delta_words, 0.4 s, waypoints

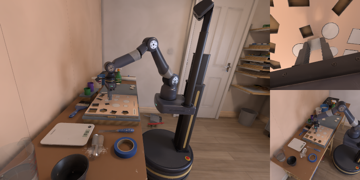R -161 372 841, 0 100 1, -43 -1 90, 27. Base. Camera 484, 2 34 94, 100 -7 0

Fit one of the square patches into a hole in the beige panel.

R left 14 down 9 near 23 ccw 1 close 6 B500500500
